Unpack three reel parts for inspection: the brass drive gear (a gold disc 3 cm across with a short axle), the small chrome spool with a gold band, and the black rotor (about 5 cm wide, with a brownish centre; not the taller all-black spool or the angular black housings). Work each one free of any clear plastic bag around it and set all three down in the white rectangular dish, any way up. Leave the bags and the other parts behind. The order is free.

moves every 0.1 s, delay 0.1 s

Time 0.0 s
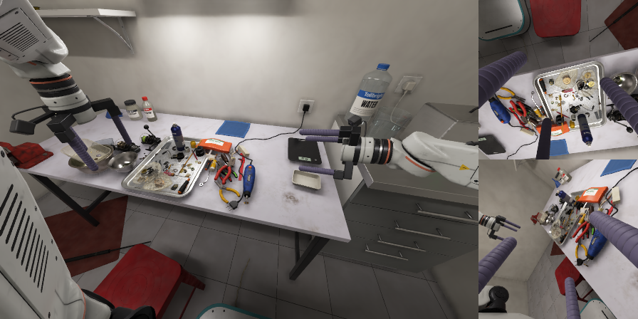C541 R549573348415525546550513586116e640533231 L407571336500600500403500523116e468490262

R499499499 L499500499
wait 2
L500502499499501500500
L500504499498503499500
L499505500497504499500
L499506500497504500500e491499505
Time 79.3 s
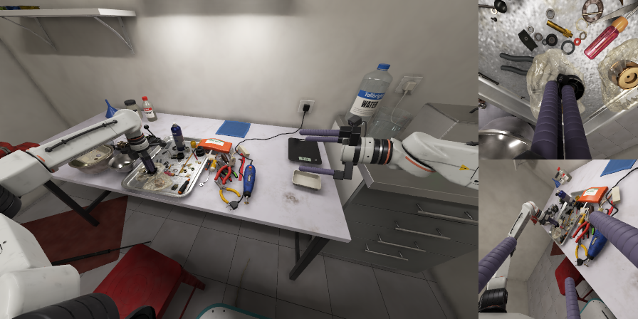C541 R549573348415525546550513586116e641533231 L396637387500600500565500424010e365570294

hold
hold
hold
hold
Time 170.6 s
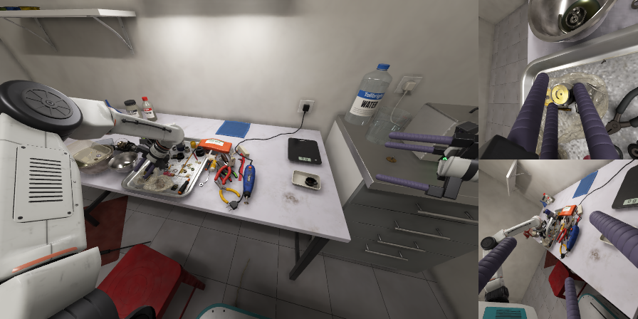C541 R597567333426524563566513574116e651585201 L386636381433570477507538592042e404536318

hold
hold
hold
hold
hold
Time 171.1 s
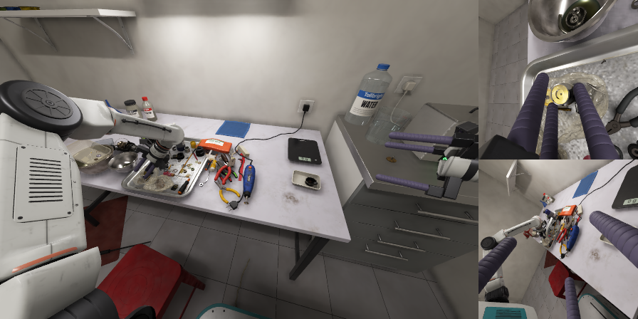C541 R597567333426524563566513574116e651585201 L386636381433570477507538592042e404536318

hold
hold
hold
hold
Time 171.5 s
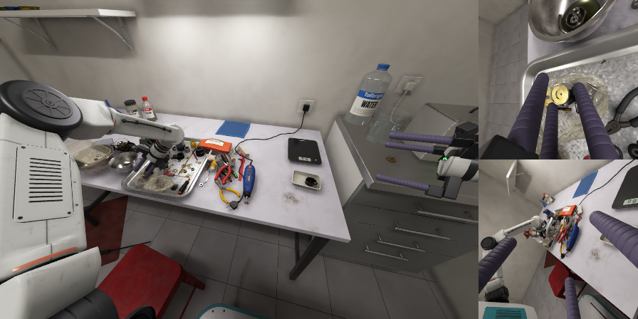C541 R597567333426524563566513574116e651585201 L386636381433570477507538592042e404536318

hold
hold
hold
hold
hold
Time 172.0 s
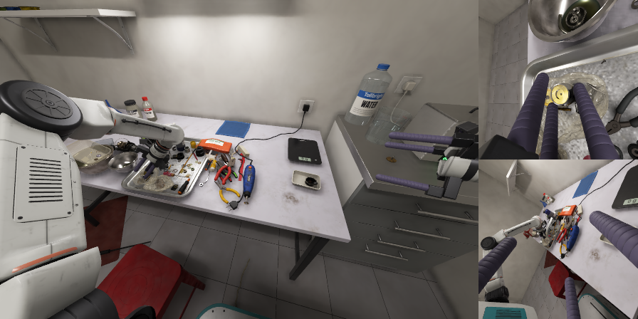C541 R597567333426524563566513574116e651585201 L386636381433570477507538592042e404536318

hold
hold
hold
hold
hold
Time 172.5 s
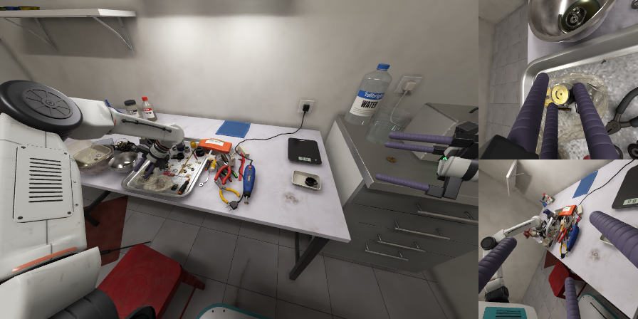C541 R597567333426524563566513574116e651585201 L386636381433570477507538592042e404536318

hold
hold
hold
hold
hold
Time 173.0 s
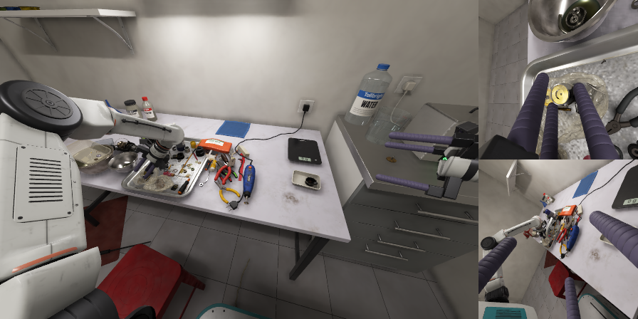C541 R597567333426524563566513574116e651585201 L386636381433570477507538592042e404536318

hold
hold
hold
hold
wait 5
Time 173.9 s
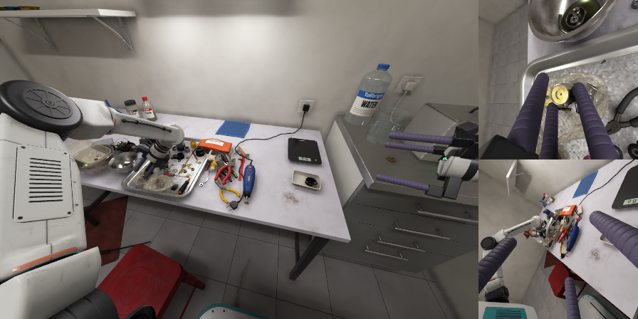C541 R597567333426524563566513574116e651585201 L386636381433570477507538592042e404536318

hold
L499500500500505500500
L497500500500510500500
L497499500500511500500
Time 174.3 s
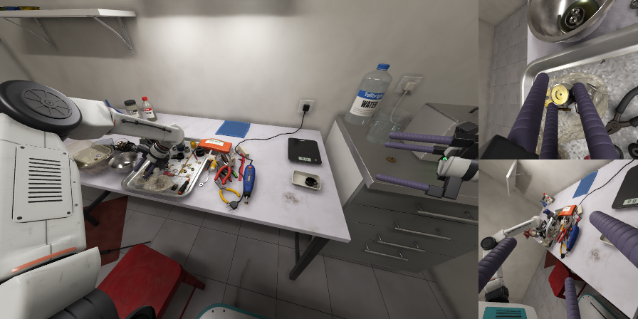C541 R597567333426524563566513574116e651585200 L386637381432570478510538592042e403536318

L497499500500511500500
L497499500500511500500e485501491
L497499500500512499500
L496499501501512499500
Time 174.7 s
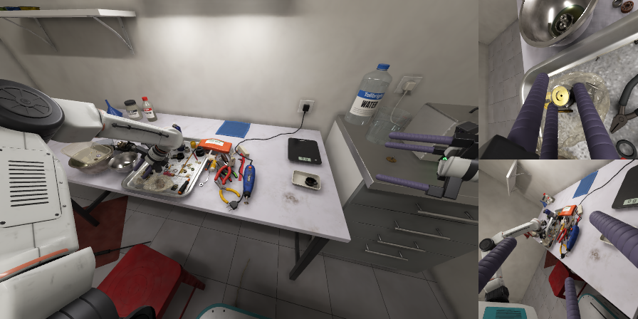C541 R597567333426524563566513574116e651585201 L385636381430570489524538589042e398535314

L497499501501511500500
L497499501500511500500
L497500501500511500500
hold
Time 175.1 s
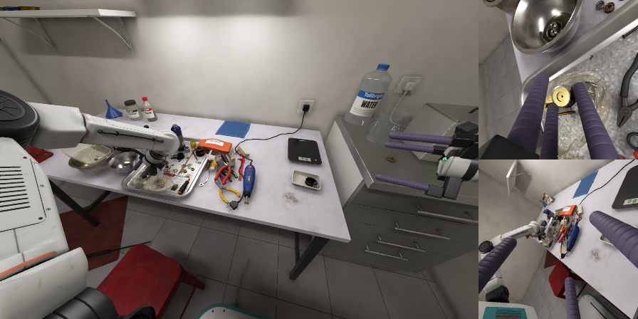C541 R597567333426524563566513574116e651585201 L384636382429571503541538583042e391535309

L499500499500502500500
L500499499
L500499499
hold
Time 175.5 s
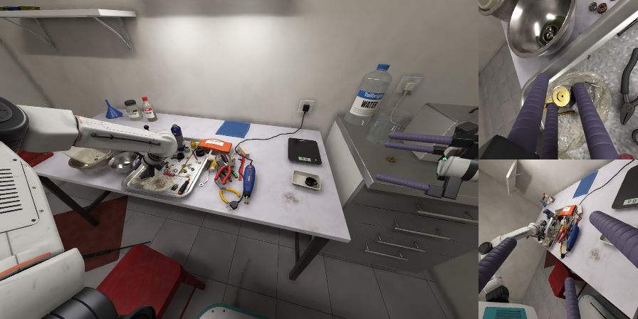C541 R597567333426524563566513574116e652585201 L384637382430571507546537580042e389535307

hold
hold
hold
hold
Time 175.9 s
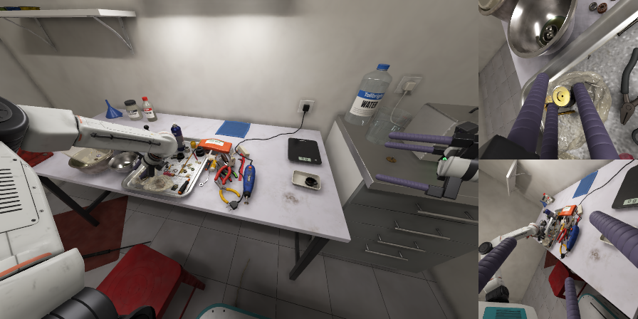C541 R597567333426524563566513574116e652585201 L384637382430571507546537581042e389535307

hold
hold
hold
hold
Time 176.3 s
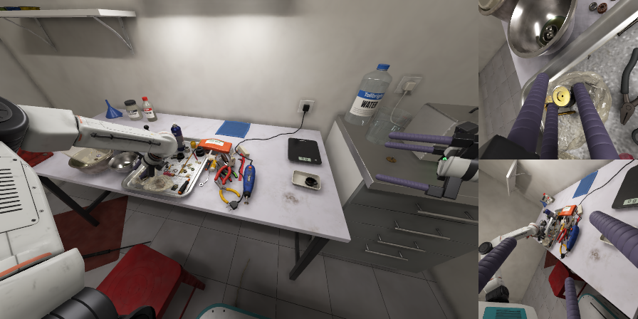C541 R597567333426524563566513574116e652585201 L384637382430571507546537581042e389535307

hold
L498499500500501500500
L497499500500502500500
L496499500500502500500
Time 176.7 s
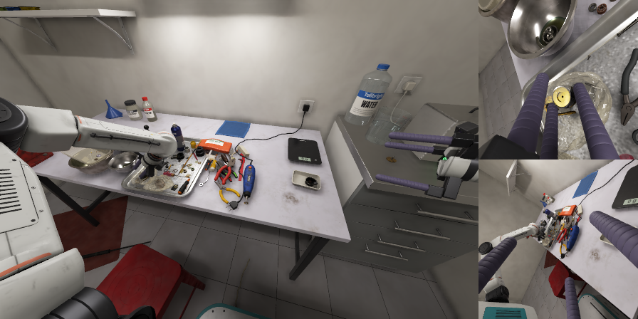C541 R597567333426524563566513574116e651585201 L383636382430571508547538580042e389535307

L496499500500502500500
L496499500500502500500
L496499500500502500500
hold
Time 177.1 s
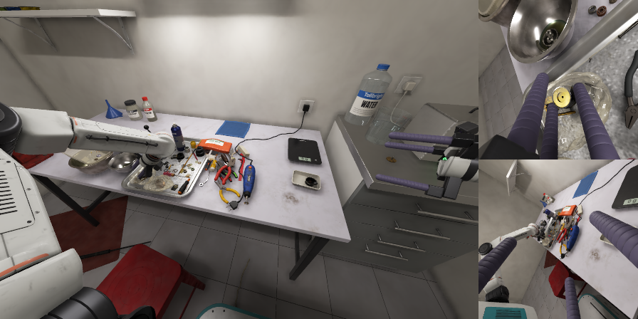C541 R597567333426524563566513574116e652585201 L382636383430571510549538579042e387535306

hold
hold
hold
hold
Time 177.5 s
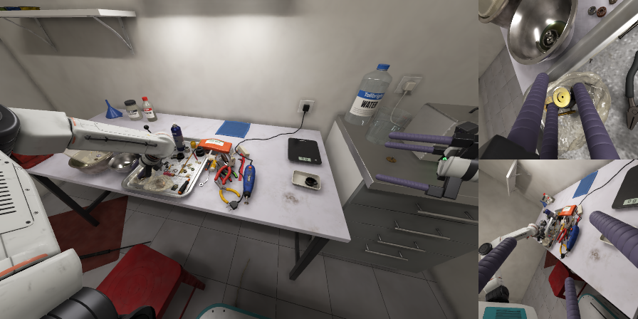C541 R597567333426524563566513574116e652585201 L381636383430571510550538578042e386535305

hold
hold
hold
hold
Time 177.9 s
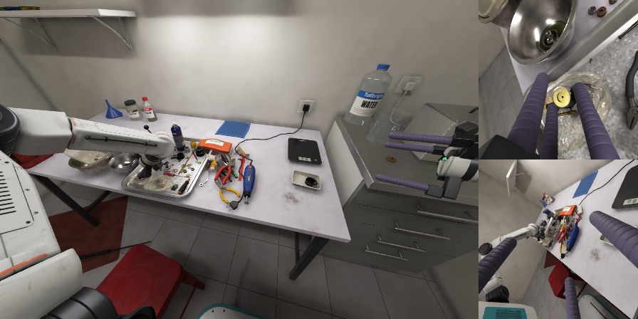C541 R597567333426524563566513574116e652585201 L381636383430571510550538578042e386535305

hold
hold
hold
hold
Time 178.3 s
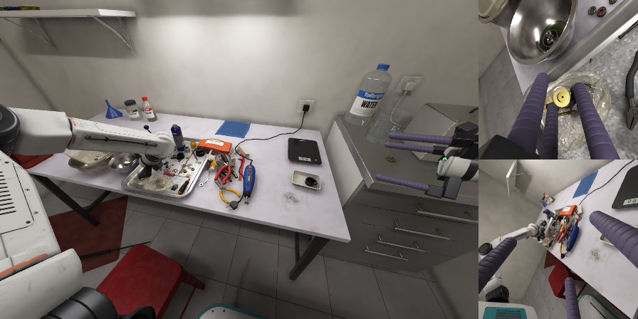C541 R597567333426524563566513574116e652585201 L381636383430571510550538578042e386535305

L500499499500500500490
L500500499500500500490e498504501
L499500499500500500490e498504501
hold
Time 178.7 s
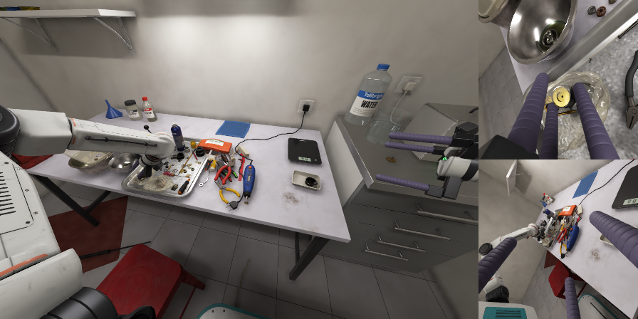C541 R597567333426524563566513574116e651585201 L382637383430571510550538578037e386536305

L499500499500500500490
L499500500500501500490
L499500500500501500490
hold
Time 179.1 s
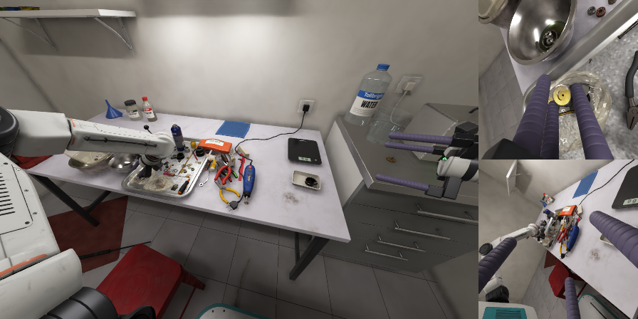C541 R597567333426524563566513574116e651585201 L381636383430571511550538578035e386536305

hold
hold
hold
hold
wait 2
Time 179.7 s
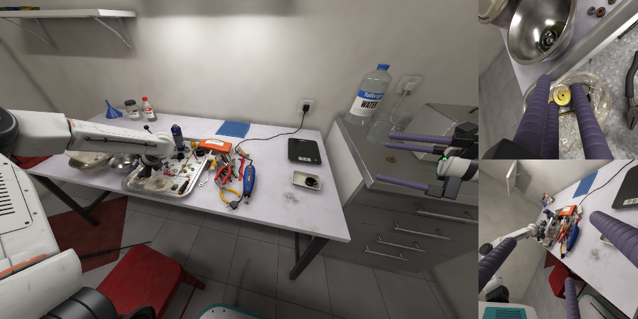C541 R597567333426524563566513574116e651585201 L381636383430571511550538578035e385536305

hold
hold
L500497499
L501494499
L503492498
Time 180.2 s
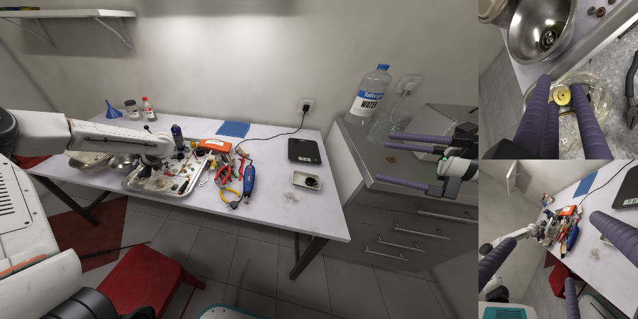C541 R597567333426524563566513574116e652585201 L381636383430571511550538578035e385536305

L505492498
L507492498
L508492497
L509490497
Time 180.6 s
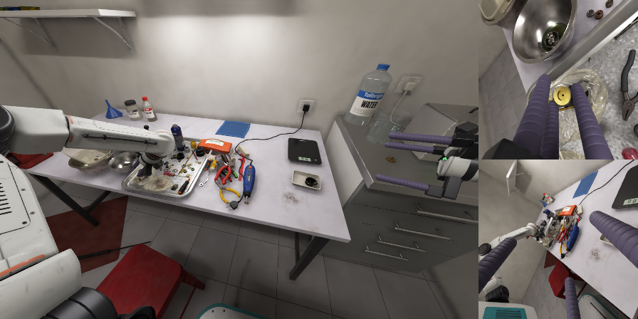C541 R597567333426524563566513574116e652585201 L384633382430571511550538578035e387534304

L509489497
L508489497500499500500
L506490498e503497500
L504493498
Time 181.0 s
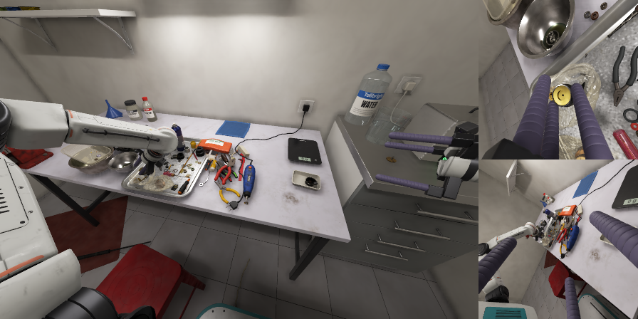C541 R597567333426524563566513574116e652585201 L388629381430570511550538578035e389531304

hold
hold
hold
L505494501501504500500
L513487502501507500500
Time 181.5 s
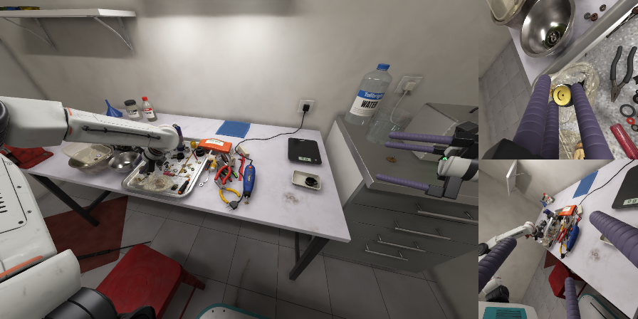C541 R597567333426524563566513574116e652585201 L389627381430571510550538578035e389530303

L519480503501510501500
L524476504501512501500
L529473506502515501500e499493492
L533473507502516501500e498494492
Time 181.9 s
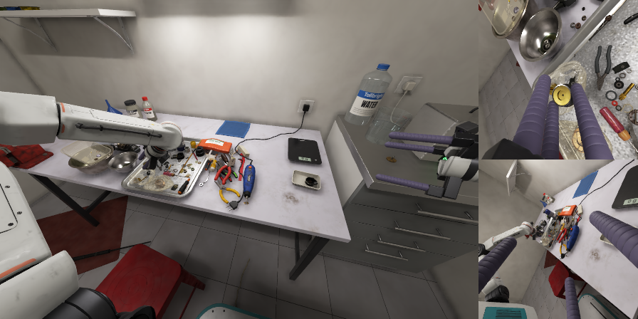C541 R597567333426524563566513574116e652585201 L397620383431570522560537571035e389526300

L536477507502517501500e501495496
L540481507502518501500e503495499
L544487507502518501500e506497503
L546492507502518501500e508498506
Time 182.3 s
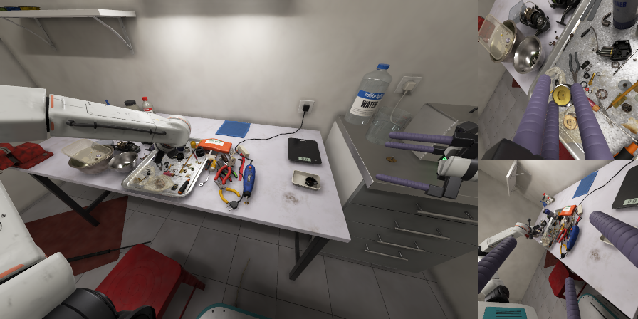C541 R597567333426524563566513574116e652585201 L413610386438567541576537554035e389524298

L548494507502518501500e509499508
L549494507502519500500
L548495507502519500500
L548494507502519500500e509501509
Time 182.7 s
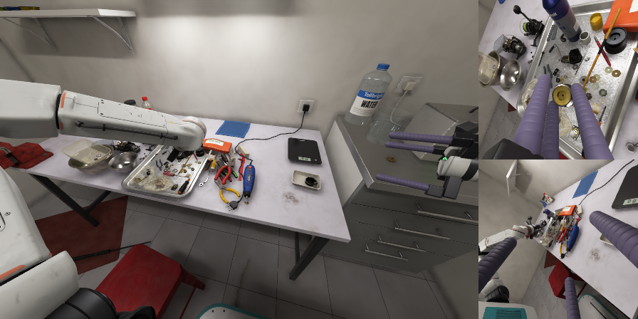C541 R597567333426524563566513574116e651585201 L434607389451565558587537532035e393523301

L548494507502518501500e509503511
L548495506503518501500e510504512
L549496505503519500500e510503510
L549495505502519500500e509504510
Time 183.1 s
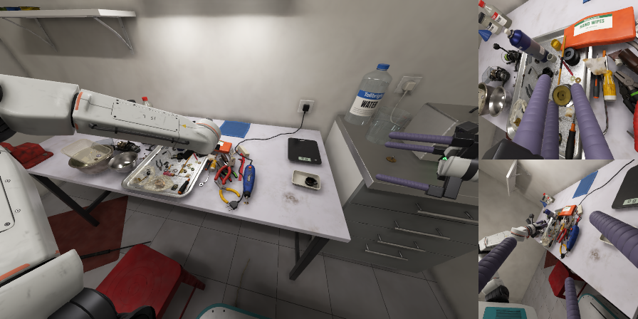C541 R597567333426524563566513574116e651585201 L456605392467562571592538509035e398523305

L549496503502519500500e509505511
L549498501502519501500e510505511
L548499499502519501500e511505511
L547500498501518501500e512505511
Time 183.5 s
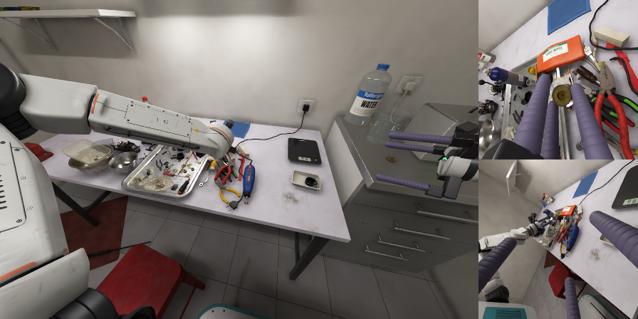C541 R597567333426524563566513574116e651585201 L475603394485560579591540487035e403524309

L547501497501518503500e514504512
L546503495501518504500e516504512
L546504493500518504500e517504511
L545505491500518505500e518504511
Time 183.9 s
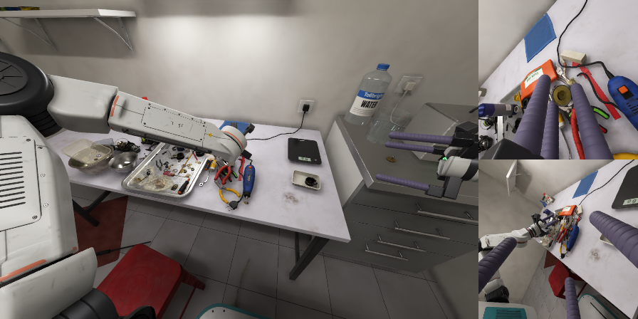C541 R597567333426524563566513574116e651585201 L496604393504558581582544464035e410525314

L545506490500518505500e519504511
L546507489500518504500e519505511
L545508488500519504500e520506511
L545508487500518505500e521506511
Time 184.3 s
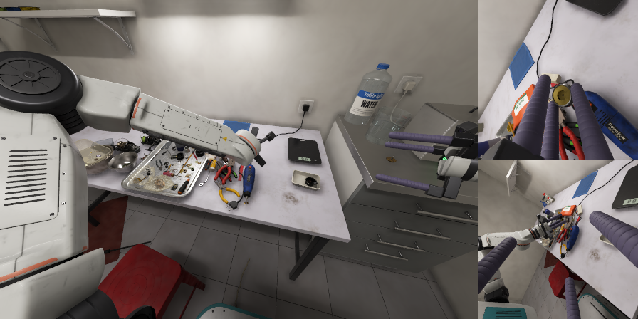C541 R597567333426524563566513574116e651585201 L517606389521560578566550444035e419526318

L545508486500518505500
L545508487500518504500
L544509487500518504500e524508509
L543511488500518505500e525510510
